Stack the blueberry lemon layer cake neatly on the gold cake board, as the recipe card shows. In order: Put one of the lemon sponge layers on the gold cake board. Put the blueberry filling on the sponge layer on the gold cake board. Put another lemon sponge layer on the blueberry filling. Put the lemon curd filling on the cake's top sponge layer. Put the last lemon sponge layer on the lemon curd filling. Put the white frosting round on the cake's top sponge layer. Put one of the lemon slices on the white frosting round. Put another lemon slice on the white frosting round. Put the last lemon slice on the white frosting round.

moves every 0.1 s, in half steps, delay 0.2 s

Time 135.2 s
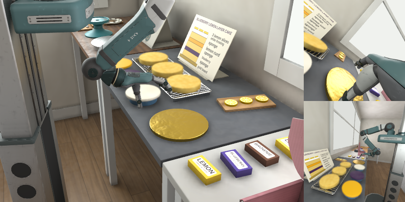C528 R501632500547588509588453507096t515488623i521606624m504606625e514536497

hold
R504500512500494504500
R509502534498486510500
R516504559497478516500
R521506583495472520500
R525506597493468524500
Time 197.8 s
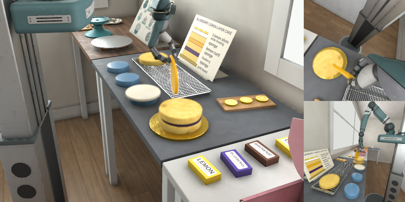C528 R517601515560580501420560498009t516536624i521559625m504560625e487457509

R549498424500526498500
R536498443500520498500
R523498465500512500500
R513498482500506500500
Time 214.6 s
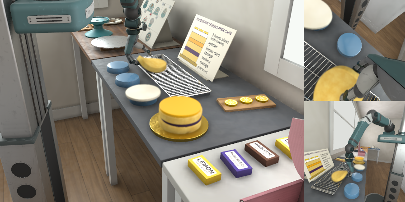C528 R484639615557580520424560474051t515498625i522564626m504564626e459508567

R504488500t500513500
R504488500t500514500
R504490500t500514500
R504490500t500503499i499496499m500498499
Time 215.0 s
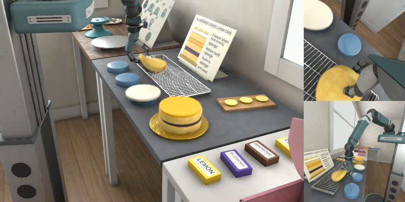C528 R485637615557580520425560474035t515514625i522564626m504564626e459506566

R504490500t500505499i499491498m500495499
R504490500t500502500i500498500m500499500
R504488502t500507499i500498499
R508484502t501508499i500498499m500499500
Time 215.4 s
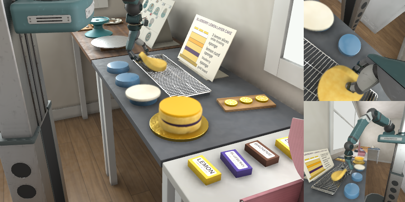C528 R486635615557580520425560474022t515524624i521561625m504563625e459505566

R514476504i500496499m500498499
R520466507
R526458509t500504499i500496499m500498499
R528454509t500503499i500497499
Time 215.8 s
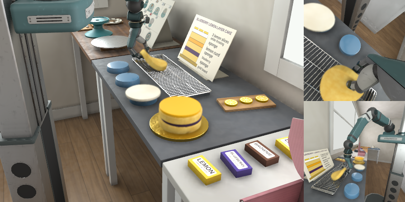C528 R488631616557580519424560474017t515529624i521560625m504563625e460503565

R528440509t500501500
R524430505i500499500m500499500
R519434485500502500500
R517446459500506500500t500501500
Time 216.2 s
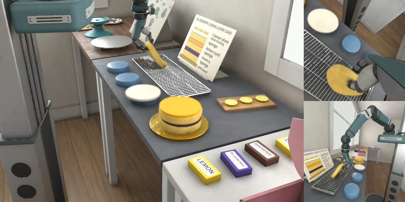C528 R493623618557580520425560474016t515530624i521559625m504562625e462496563

R522458431500510500500
R527464409500514500500
R528466397500516500500
R528468395498516500500
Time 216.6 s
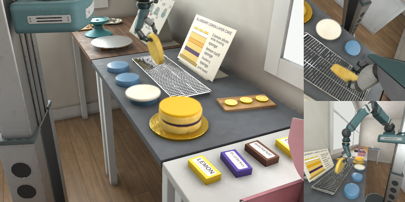C528 R498609610558580518424560477018t515528624i521560626m504562625e464484557

R528470397498516500500
R528472397500518500500
R528476395500522500500
R528480395498522500500
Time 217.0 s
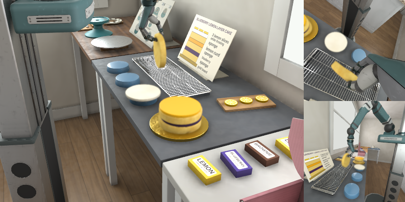C528 R504602587559580511421560486018t515528625i521560626m504562625e469470547

R530486395498522502500
R530490395500524500500t500501500
R530492393500526500500
R530496395500528500500
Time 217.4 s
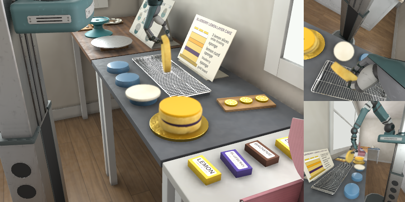C528 R510598567560580503420560497018t515528625i521560626m504562625e474462535

R530498395500530500500m500498500
R528498395500530500500
R530498395500530500500
R530498395500532500500
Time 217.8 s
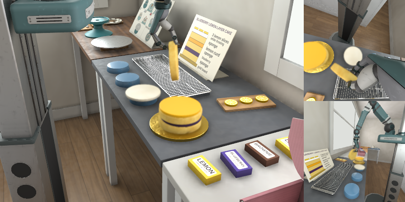C528 R517597541559580489422560515018t515528625i521560626m504562626e480458523

R530498395500532500500
R530500395500534500500
R532500395500534500500
R532498395500532500500
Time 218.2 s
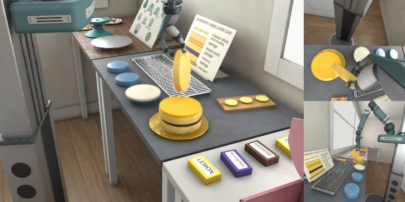C528 R524597517555580476427560533018t515528625i521560626m504562626e486457510

R530498401500530500500
R527498411500528500500
R520498435500520500500
R511498458500514500500
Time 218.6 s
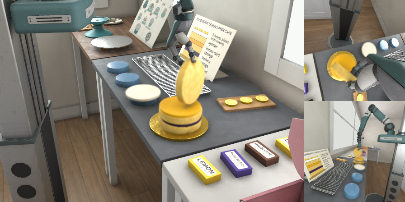C528 R529597497549580464436560547018t515528625i521560626m504562626e491457496

R505498480
R502498492
R502500498
hold
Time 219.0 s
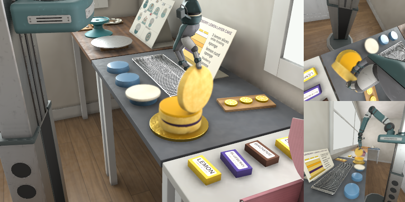C528 R533597483543580458443560556018t515528625i521560626m504562626e492458490

hold
hold
hold
hold
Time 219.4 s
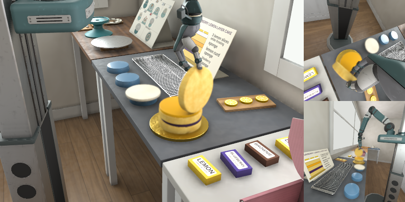C528 R533597483543580458443560556018t515528625i521560626m504562626e492458490

hold
Rt500502500i500498500
Ri500504500m500503500
hold
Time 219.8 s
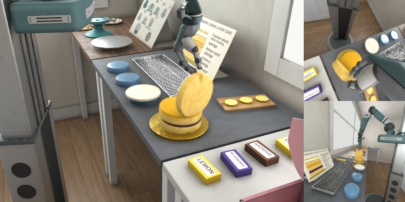C528 R533597483543580458443560556016t515529625i521559625m504561626e492458490

Rm500502500
Ri500502500
hold
hold
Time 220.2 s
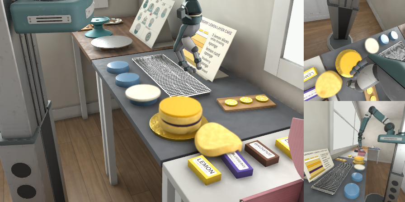C528 R533597483543580458443560556018t515530625i521562625m504563626e492458490

R500514500
R498526502
R490526510
R479522519
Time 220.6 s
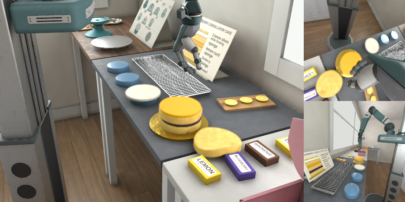C528 R533598483543580458443560556018t515530625i521563625m504563626e493459490

R471520527
R467520531
R467522533
R467526533
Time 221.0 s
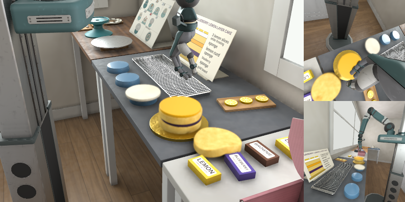C528 R530603486543580458443560556018t515530625i521563625m504563626e495462492

R469530531
R471534527
R473538525
R475540523
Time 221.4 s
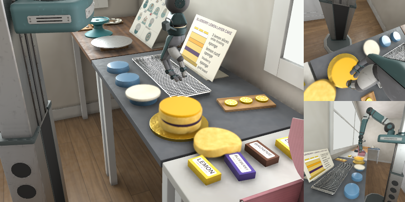C528 R522609494543580458443560556018t515530625i521563625m504563626e497465498

R477542521
R481540517
R486534513
R492524510
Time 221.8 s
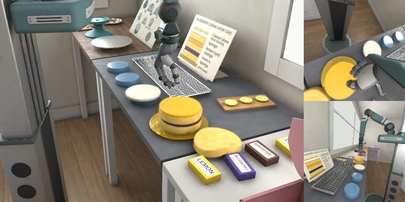C528 R517618499543580458443560556018t515530625i521563625m504563626e501471504

R496512504
hold
hold
R500500500
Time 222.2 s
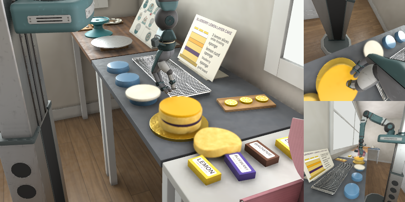C528 R515623501543580458443560556018t515530625i521563625m504563626e503476507

Rt500495500i500505500m500505500
R504506496500502500500t500483500i500517500m500514500
R508512492m500515500
R504514494m500511500
R496514502
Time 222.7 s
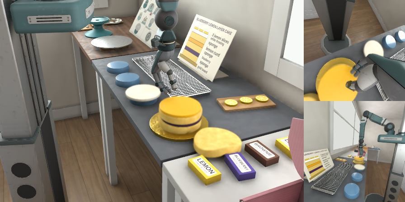C528 R515624501543580458443560556030t515524625i521570625m504569626e503477507

R483510515
R475502527
R473490527
R477478521
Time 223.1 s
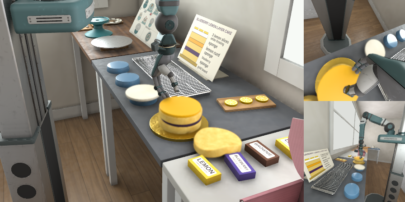C528 R514627502543580457444560557052t515513625i521580625m504580626e504480508

R479466519500498500500
R477458525500494500500
R462468543500488500500
R446486560500482500500
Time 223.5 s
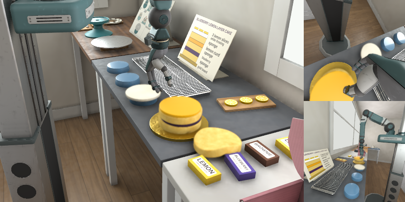C528 R509622507543580458443560556052t515513625i521580625m504580626e500475513

R435496574500478502500
R431500580500474500500
R431508576500474500500
R433518572500474500500
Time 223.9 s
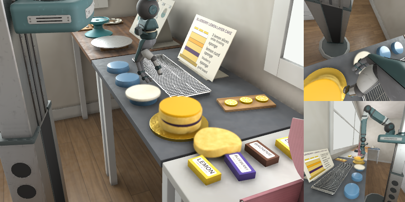C528 R498618519548580463437560549052t515513625i521580625m504580626e491471525

R437536572500476500500
R440554568500480500500
R448562562500482500500
R454562552500486500500
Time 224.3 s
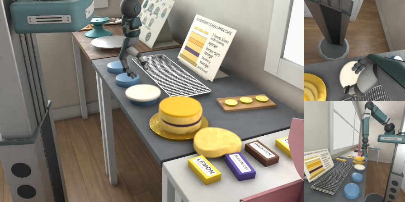C528 R486621534553580472429560537052t515513625i521580625m504580626e478475543

R467548537500490500500
R479530523500494500500
R490516512
R496506504
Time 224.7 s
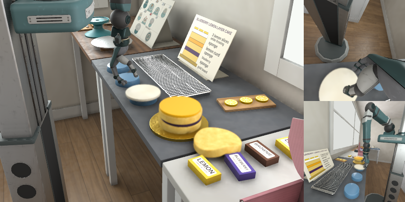C528 R474634548556580478425560528052t515513625i521580625m504580626e469487556

R500502502
hold
hold
hold
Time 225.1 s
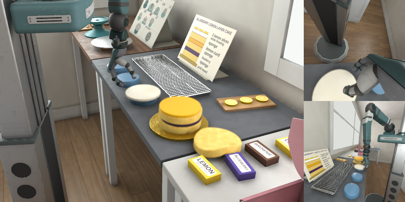C528 R473637549556580479425560527052t515513625i521580625m504580626e468489558

R509488482500502500500
R519474463500504500500
R532462441500510500500
R541452427500514500500
R543448419500518500500
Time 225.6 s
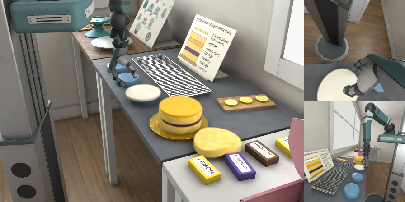C528 R475634546556580478425560528052t515513625i521580625m504580626e470487556

R543446417500520500500
R545448416500524500500
R547452414500526500500
R549458412500526500500
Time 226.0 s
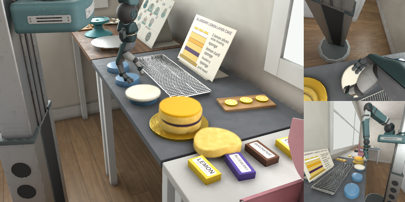C528 R484623529553580472429560537052t515513625i521580625m504580626e482476540

R551464408500528500500
R553474406500530500500
R553484406500530500500
R553494406500528500500
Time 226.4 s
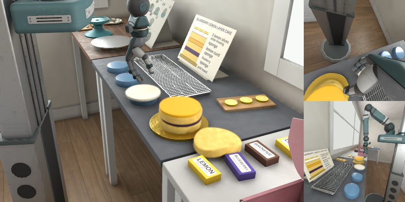C528 R494614509547580462438560551052t515513625i521580625m504580626e492466518

R555504404500526500500
R553516404500524500500
R553526404500520500500
R551536408500516500500
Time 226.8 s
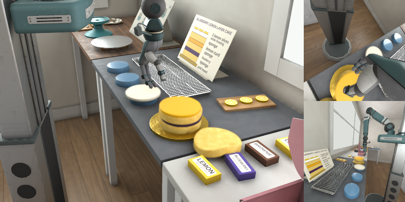C528 R505612488537580453450560562052t515513625i521580625m504580626e498465496

R549544412500514500500
R549550414500510498500
R547556416500508498500
R545560418500506498500
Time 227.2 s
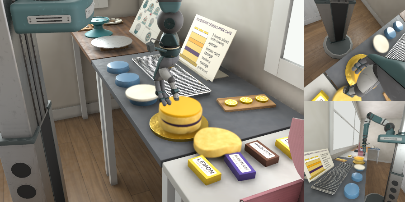C528 R516619467531580449458560568052t515513625i521580625m504580626e503473478

R543560423500504500500
R538556431
R532552439500502498500
R524544457
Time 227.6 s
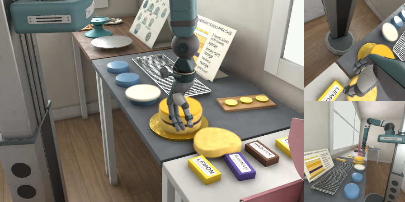C528 R525632449528580447462560570052t515513625i521580625m504580626e507486464

R515538473
R509534484
R504532490
R506522488
